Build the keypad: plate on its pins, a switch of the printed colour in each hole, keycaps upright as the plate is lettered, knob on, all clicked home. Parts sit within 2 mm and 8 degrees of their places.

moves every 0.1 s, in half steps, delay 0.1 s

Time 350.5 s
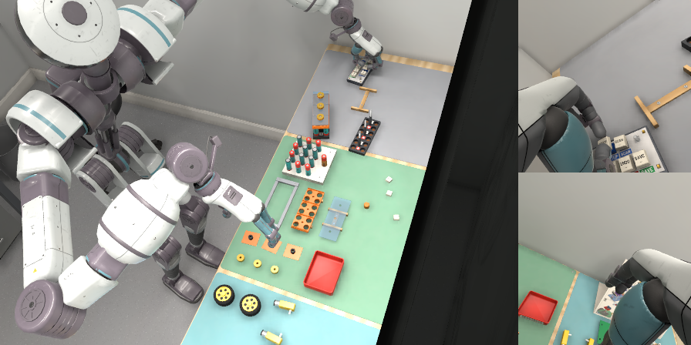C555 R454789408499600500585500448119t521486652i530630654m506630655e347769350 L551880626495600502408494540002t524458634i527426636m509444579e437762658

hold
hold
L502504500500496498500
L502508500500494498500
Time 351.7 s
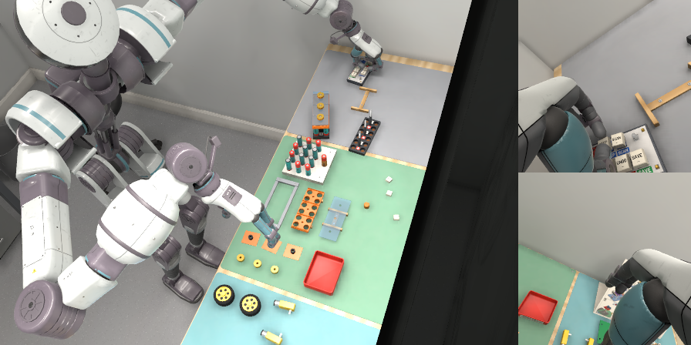C555 R454789408500600500585500448119t521486652i530630654m506630655e347768350 L551883626496600502407495536002t524458634i527427635m509444579e438763657

hold
Lt501494497i501505498
L500502500t500498499i500502499
Lt500501500i500499500
L500500500
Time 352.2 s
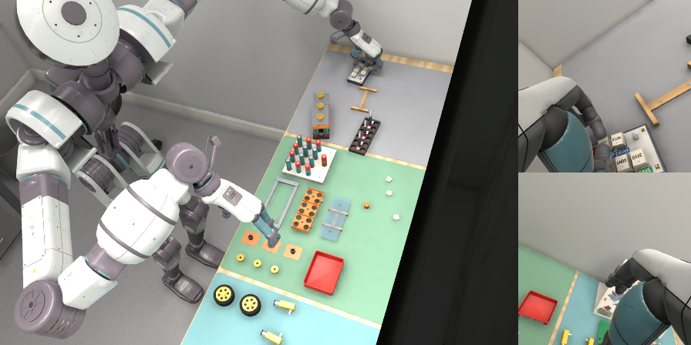C555 R454789408499600500585500448119t521486652i530630654m506630655e347769350 L551883626496600502407495537002t524458634i527427635m509444579e438763657

L498494500500500498500t500501500i500498500
L496488499t500502500i500498500m500501504
L496490501497500496500t500501500m500500507
L498494500497500496500t500497500i500502500m500501513
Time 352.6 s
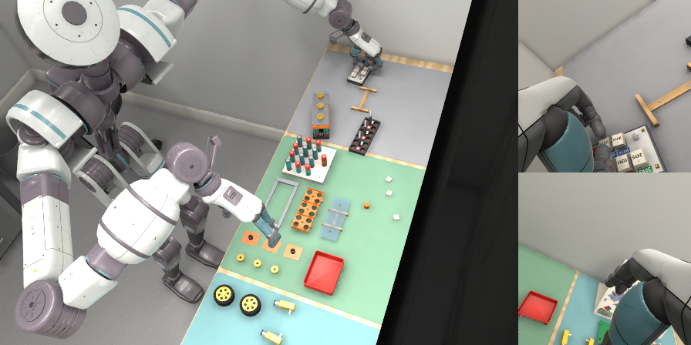C555 R454789408499600500585500448119t521486652i530630654m506630655e347768350 L550882626497600502407496537004t524460634i527425635m509445581e437762658

L500498500497500495500t500494500i500505500
L500502500
L500504500499500496500t500496500i500505500
L500504500t500497500i500505500
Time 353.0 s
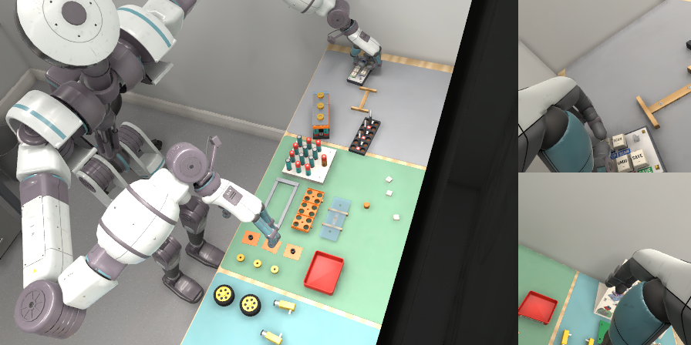C555 R454789408499600500585500448119t521486652i530630654m506630655e347768350 L551882626500600500407500537000t524454634i527429635m509446593e436762659

L498504500500500498500t500497500i501505500
Lt500496500
L500506500t500500499i500501500
L500512500t501494497i501506497m500500499
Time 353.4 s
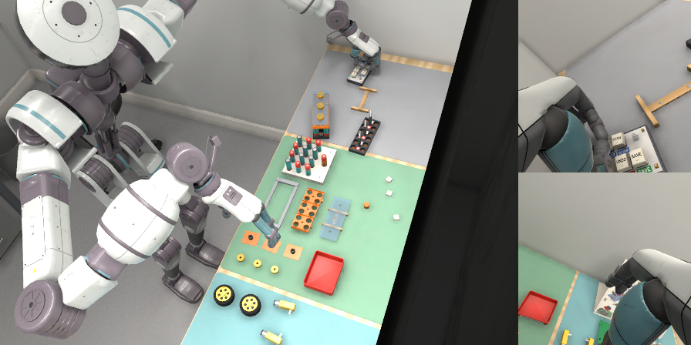C555 R454789408499600500585500448119t521486652i530630654m506630655e347768350 L550883626501600500407501537000t524452634i528434636m509445593e436762659

L500518500t502491495i502509495m500501496
L498524500500500500500t503484491i503515491
L498524500t504477486i504521486m500500496
Lm500500496
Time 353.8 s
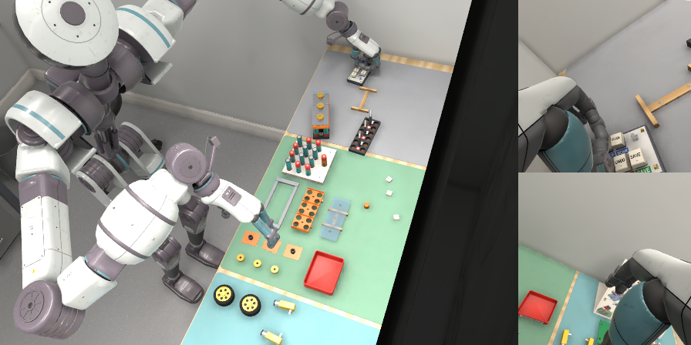C555 R454789408500600500585500448119t521486652i530630654m506630655e347768350 L551884626502600499407502536000t524450631i529436633m509446589e437762658

Li504520487m500500496
Lm500500496
Lm500500496
L501526504m500500496
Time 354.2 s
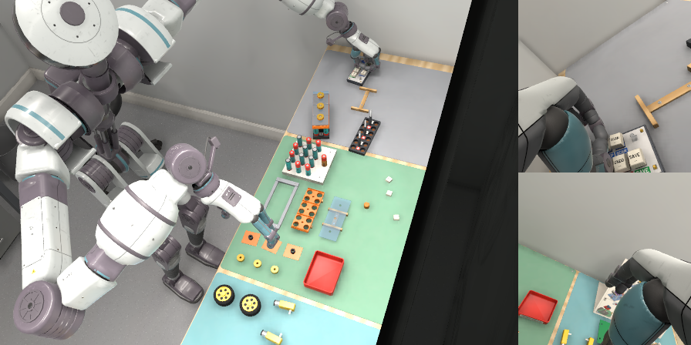C555 R454790408500600500585500448119t521486652i530630654m506630655e347769350 L551884626502600499407502536000t523450631i528436633m509446585e437763658

L501530504m500500496
Lm500499497
hold
Lm500498499
Lm500499499
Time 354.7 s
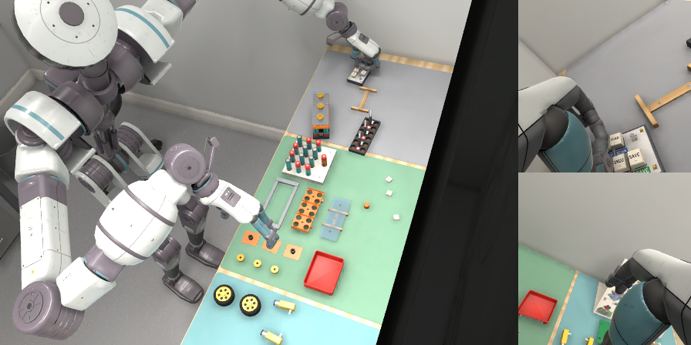C555 R453789408500600500585500448119t521486652i530630654m506630655e347769350 L551884626502600499407502536000t523450631i528436633m509445579e437763658

L498526502
L498512502
Re500500500 L500494502t505478488i504520488e487500507
L500476502t503486492i502512492m500501503
L500458498t502500498i500498499m500502509
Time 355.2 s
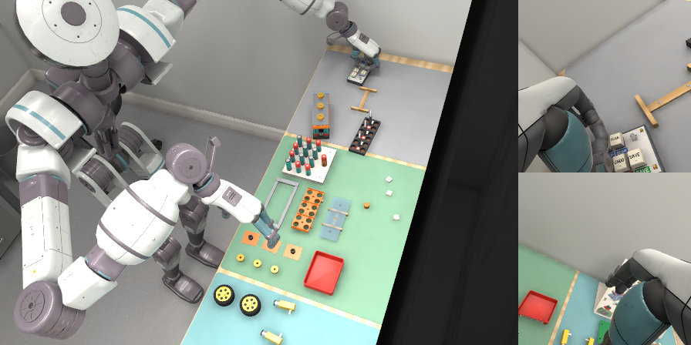C555 R454790408499600500585500448119t521486652i530630654m506630655e347769350 L551883626501600499407501537000t523449632i528436634m509444579e436763658

L498436488500496500500t501510501i498487501m500501509
L499420474500492500500t500512502i498487502m500500508
L499420455502486500500t500510502i498490502m499500507
L502432438502482502500
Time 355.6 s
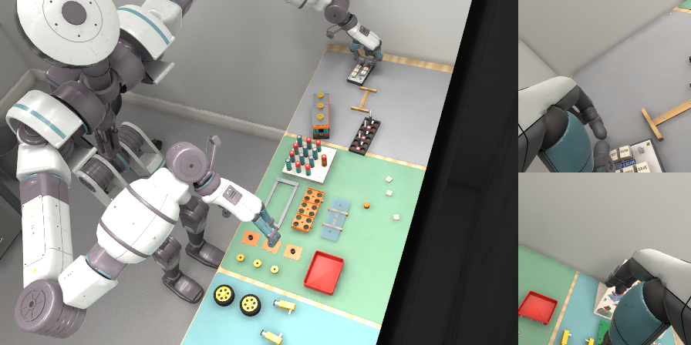C555 R454789409500600500585500448119t521486652i530630654m506630655e347768350 L551871624502600499406502534000t524457633i527426635m509446588e431760662

L502444420502476502500t500501500
L503456405502472502500
L503470395504468499500
L504480391504468499500
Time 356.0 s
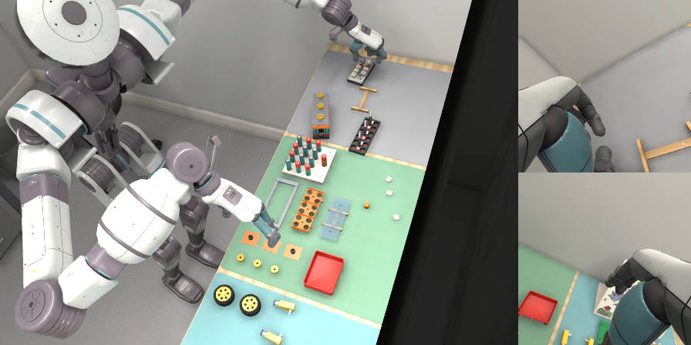C555 R454789409499600500585500448119t521486652i530630654m506630655e347769350 L551859609501600501402501518006t524461633i526423635m508446593e430758662

L504488389504468499500
L504496389504470501500
L504500389504470501500
L504502389502470502500
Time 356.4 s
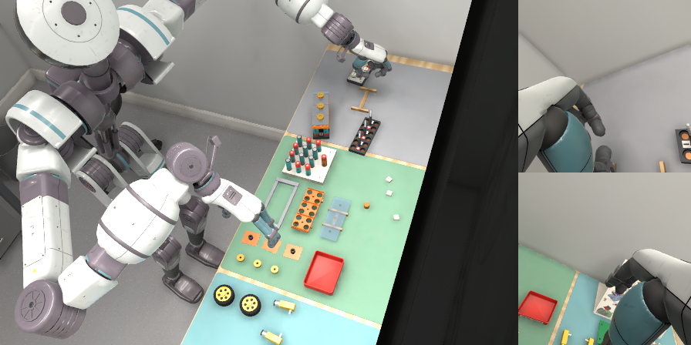C555 R454789408499600500585500448119t521486652i530630654m506630655e347769350 L551855586501600504400501496006t524461633i526423635m508446593e441762655

L504502387502470502500e582526432
L504502387504470501500
L505500385504468501500
L503502385505468503500
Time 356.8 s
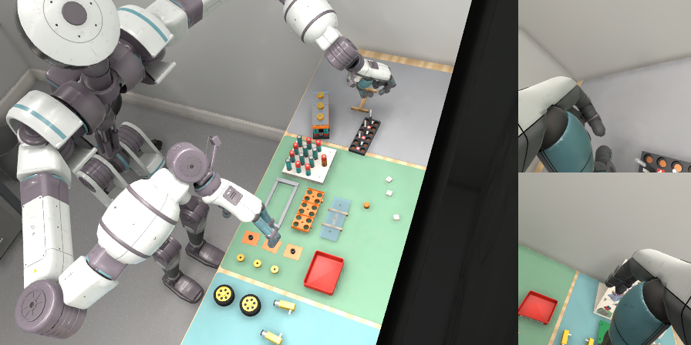C555 R454789408499600500585500448119t521486652i530630654m506630655e348769350 L552856567500600505403501477006t524461633i526423635m508446593e457768643

L502504389505470503500
L502504387505470503500
L504508389505470503500e571524386
L504512389505470503500e566522381
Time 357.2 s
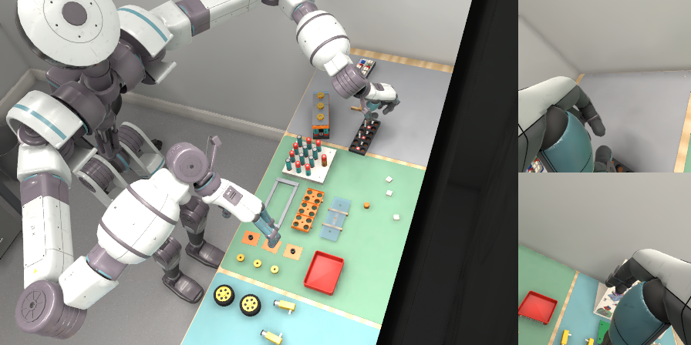C555 R454789408499600500585500448119t521486652i530630654m506630655e347769350 L553855543497600506410500456006t524461633i526423635m508446593e473773623

L504520391504470501500e557526378
L503534393502470502500e548534376
L504548401502470502500e536538378
L503564414503472504500e527542382
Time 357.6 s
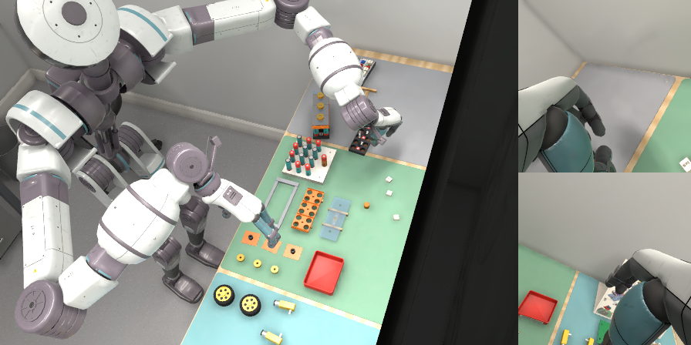C555 R454790408499600500585500448119t521486652i530630654m506630655e347769350 L553859521494600508422500437006t524461633i526423635m508446593e485779598

L501580434502478502500e517548401
L503584454502484500500e507548425
L501576475e501540453
L500554490e497526474
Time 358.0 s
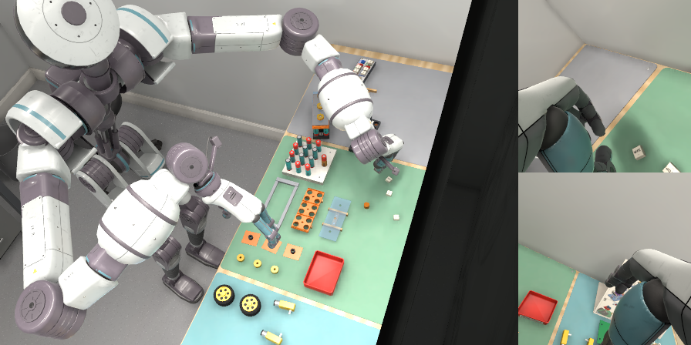C555 R454790408499600500585500448119t521486652i530630654m506630655e347769350 L553872504491599508435500424006t524461633i526423635m508446593e489788577

L500530498e496514491
L500512500498500500500e500506498
hold
hold
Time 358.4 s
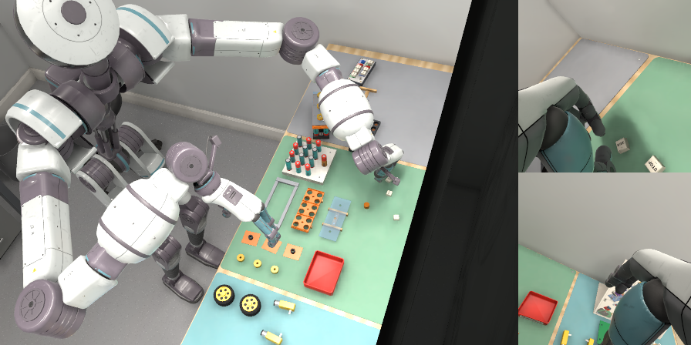C555 R454789409499600500585500448119t521486652i530630654m506630655e347769350 L553882502490599507437500423006t524461633i526423635m508446593e489792573

hold
hold
hold
L498500500
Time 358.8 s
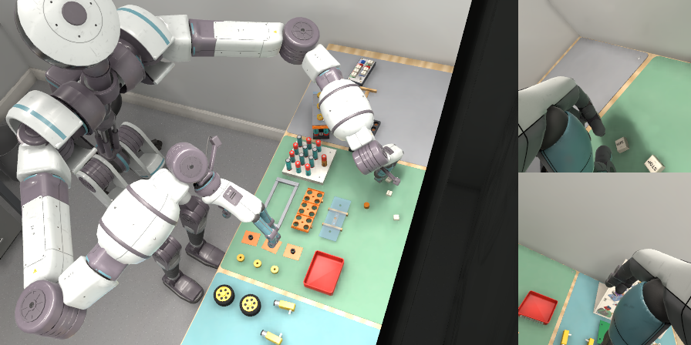C555 R454789408499600500585500448119t521486652i530630654m506630655e347769350 L554882502490599507437499423006t524461633i526423635m508446593e489792574

hold
hold
L505508495504500497500
L510518490509500492500
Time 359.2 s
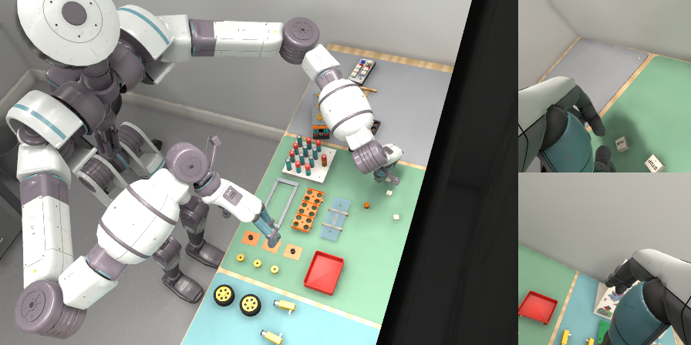C555 R454789408499600500585500448119t521486652i530630654m506630655e347769350 L553882502490599507437500423006t524461633i526423635m508446593e489792574

L511528485512500489500
L512530487512500489500
L509524492509500494500
L504518499
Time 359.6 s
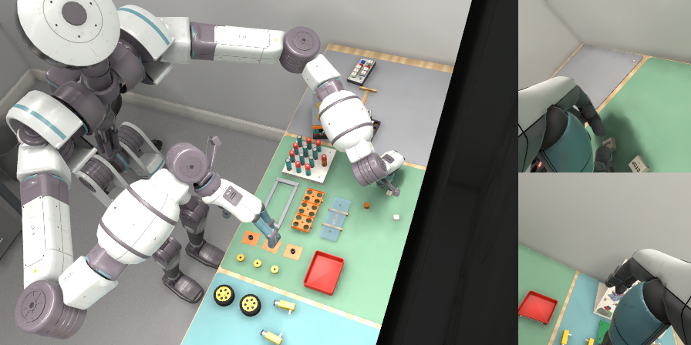C555 R454790408499600500585500448119t521486652i530630654m506630655e347769350 L556888499497599515437509423006t524461633i526423635m508446593e489795566

hold
L500504502500500498500
hold
Lt500498500i500502500
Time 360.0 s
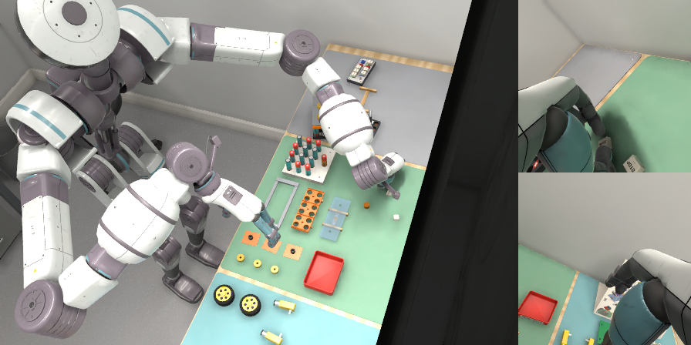C555 R454789409500600500585500448119t521486652i530630654m506630655e347769350 L556889500497599516437511423006t524461633i526423635m508446593e489796564

Lt500494500i500505500
hold
Li501505500
Lt500501499i500502499
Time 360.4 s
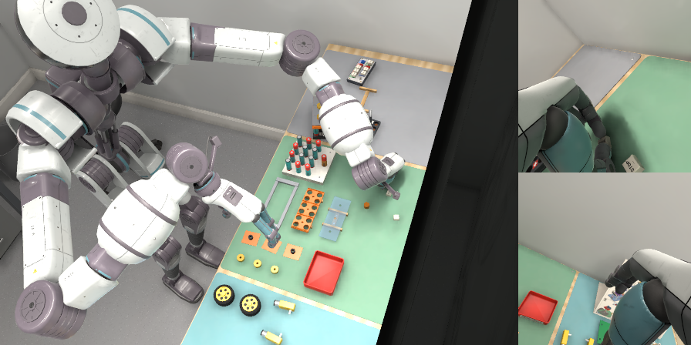C555 R454789408499600500585500448119t521486652i530630654m506630655e347769350 L556890499497599516437511423001t524457634i526425636m508446593e489797564

Lt501498497i501504497m500500498
Lt501495496i501506496m501501496
Lt501493497i501506497
Lm500500496
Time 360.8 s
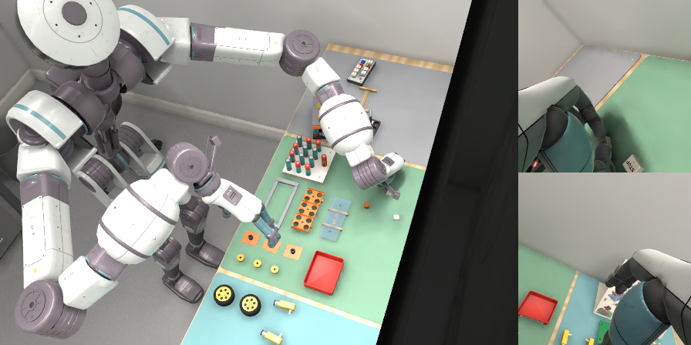C555 R454789408499600500585500448119t521486652i530630654m506630655e347769350 L556890500497599516437511423002t524458633i527427635m508446591e489797565

Lm500500496
Lm500500496
Lm500500496
hold
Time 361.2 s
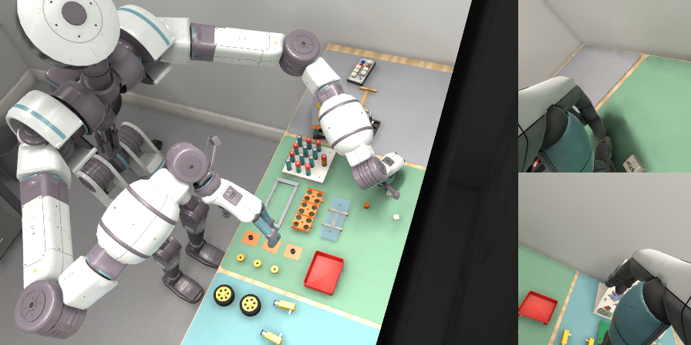C555 R454789408499600500585500448119t521486652i530630654m506630655e347769350 L556890500497599516437511423001t524458633i527427635m509447586e489797565

L500498500m500500496
L500482500
L498462502
L499434504500504500500m500499498e507462525
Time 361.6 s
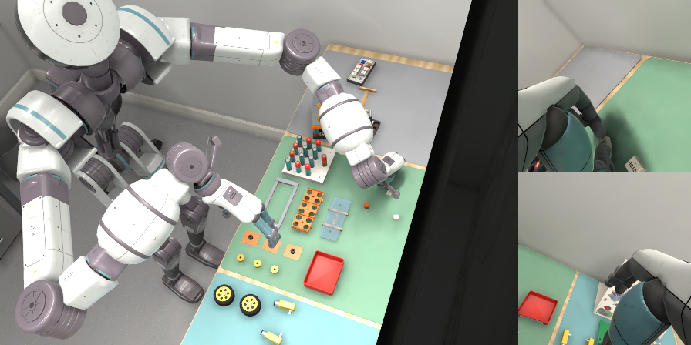C555 R454790408499600500585500448119t521486652i530630654m506630655e347769350 L556887499498599516437511423001t524458633i527427635m509447581e489796565

L498414511500508500500e510450537
L499398523500514500500e506442558
L495400538500520502500m500498499e499444576
L497406558500526502500e491444596
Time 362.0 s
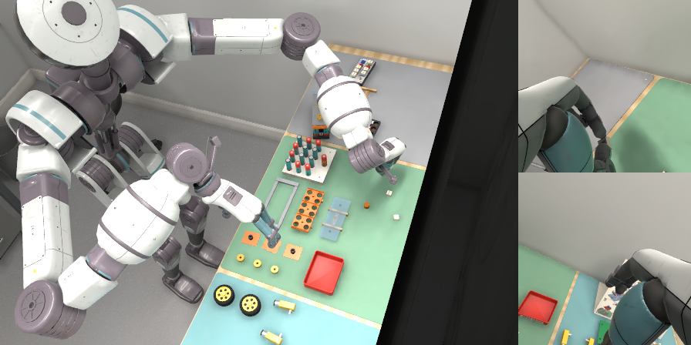C555 R454790408499600500585500448119t521486652i530630654m506630655e347769350 L556869503499599516432511428002t524458633i527427635m509446580e490787573

L495420575500528502500e482448610
L492444593500528502500e470458624
L494462603498528502500e460466626
L494484611498528502500e449474629
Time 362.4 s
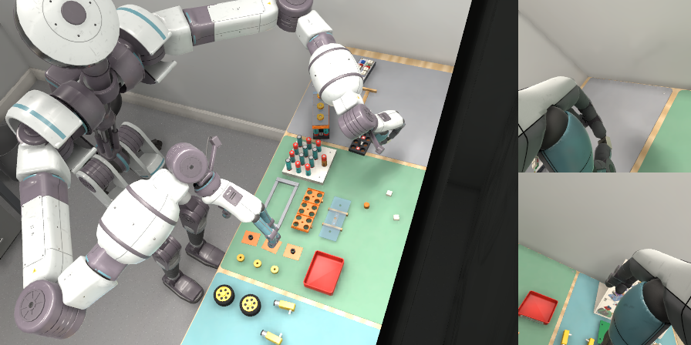C555 R454790408500600500585500448119t521486652i530630654m506630655e347769350 L555854519502599516418511443003t524458633i527427635m509444579e487776595

L494496613498530500500e441478622
L493510614500530500500e434482617
L493516614500528500500e431484610
L493518614498528500500e425482605
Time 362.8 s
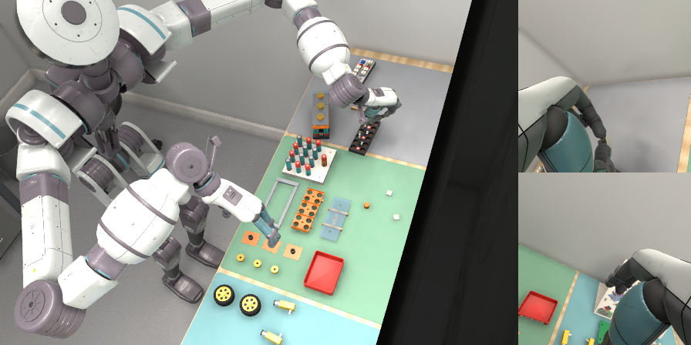C555 R454789409500600500585500448119t521486652i530630654m506630655e347769350 L554854539505599516409511459003t524458633i527427635m509444579e475772620

L493518614498528500500
L494518611498530500500
L494518611498530500500
L493520614498528500500
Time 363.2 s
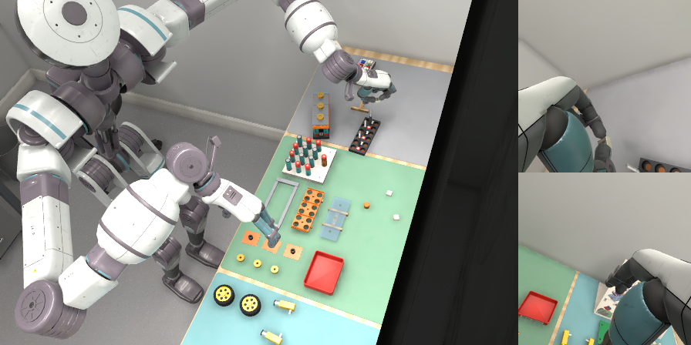C555 R454789408500600500585500448119t521486652i530630654m506630655e347769350 L553858565508599514402510482003t524458633i527427635m509444579e459768640

L494520613498528500500
L494518613498528500500
L494518613498530498500
L494518613498530498500
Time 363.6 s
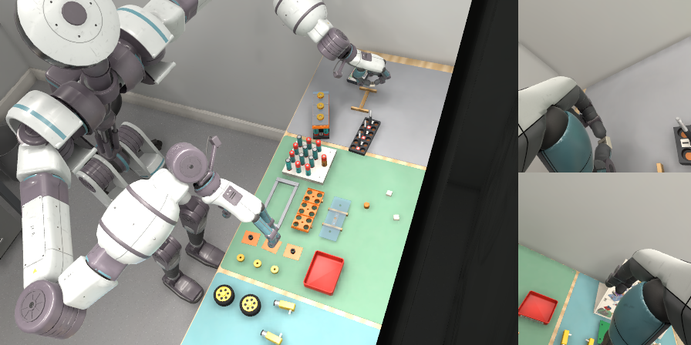C555 R454789408500600500585500448119t521486652i530630654m506630655e347769350 L552862589510599512401510502003t524458633i527427635m509444579e443764654

L495520615498528500500
L495520615498528500500e449484529
L496520611498528500500
L496518593500524500500
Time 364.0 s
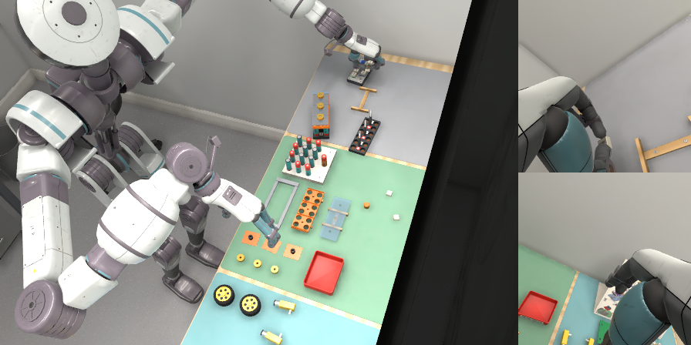C555 R454789408500600500585500448119t521486652i530630654m506630655e347769350 L550866612512599509403510523003t524458633i527427635m509444579e430759662

L496518572500518500500
L498516562500514500500
L498520560500512500500e500494500
L499528557500510500500e500508500
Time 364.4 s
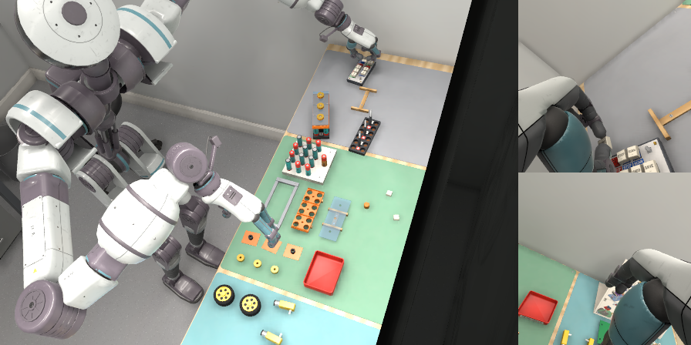C555 R454789408500600500585500448119t521486652i530630654m506630655e347769350 L550870627514599508407510536003t524458633i527427635m509444579e427756663

L497536556500508500500e496524503
L498540549500506500500e502524500
L500538533e509518496
L497536517e511518496
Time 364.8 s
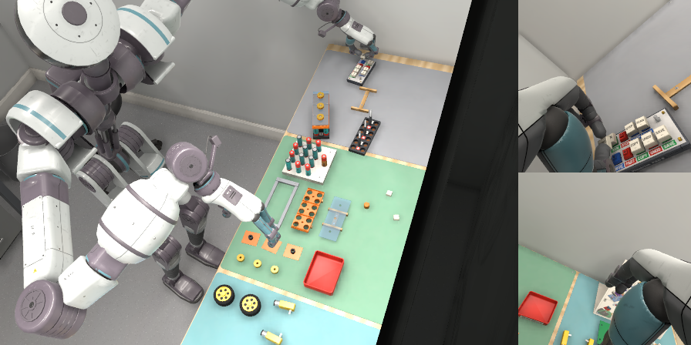C555 R454789409500600500585500448119t521486652i530630654m506630655e347769350 L549877638514599507409510540003t524458633i527427635m509444579e427759664

L501516504e505506497
Le502504500
hold
hold
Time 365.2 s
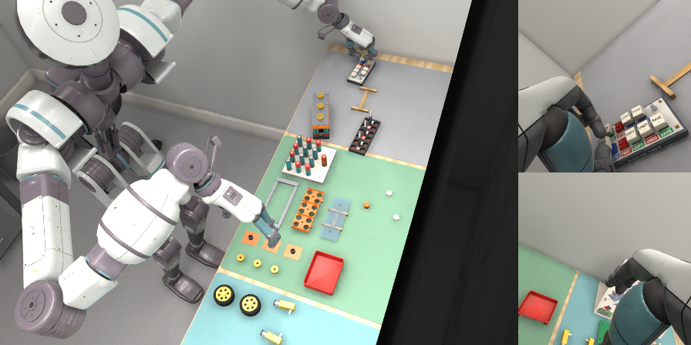C555 R454790408499600500585500448119t521486652i530630654m506630655e347769350 L549880639514599507409510541003t524458633i527427635m509444579e428761663

hold
L502504502500496500500
L504506501500494498500
L504512501
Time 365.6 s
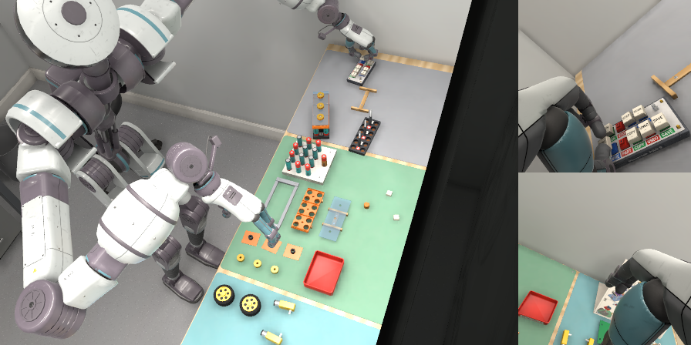C555 R454789409499600500585500448119t521486652i530630654m506630655e347769350 L549881640514599507408510539003t524458633i527427635m509444579e428761663

L502514500500498500500
L500514500
L500510502
L500506502
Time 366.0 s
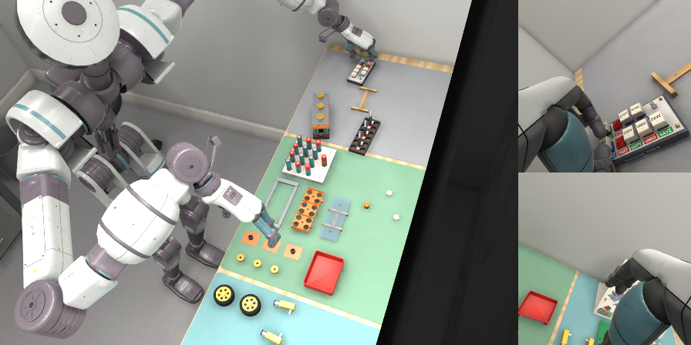C555 R454789408499600500585500448119t521486652i530630654m506630655e347769350 L550883639514599507408510538003t524458633i527427635m509444579e430761662

hold
hold
hold
Lt501496499i501503499
L500500500t500499500i500501500
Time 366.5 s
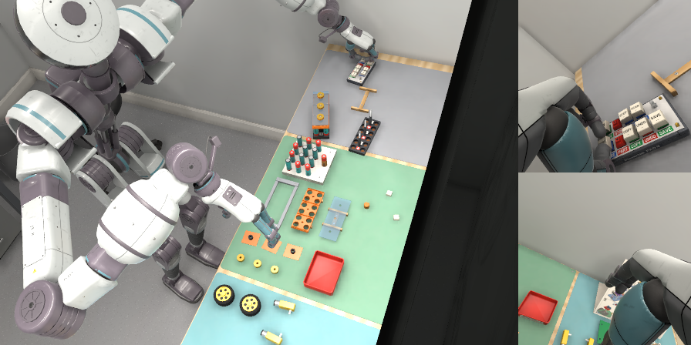C555 R454789408500600500585500448119t521486652i530630654m506630655e347769350 L550883639514599507408510538003t524458633i527427635m509444579e430762662

Lt500501500i500499500
L500498500
L500492500t500502500i500498500
L498488500500500502500t500501500m500501505
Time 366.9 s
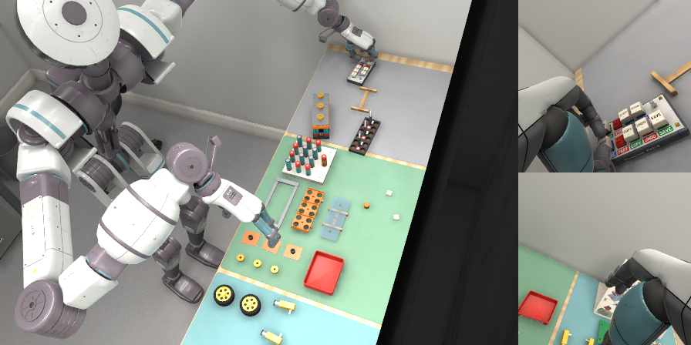C555 R454789408499600500585500448119t521486652i530630654m506630655e347769350 L550883639514599507408510538004t524459633i527426635m509444579e430762662

L498490500m500500507
L500494500500500502500t500497500i500502500m500501513
L500498500500500502500t500494500i500505500m500501510
L502502500501500504500
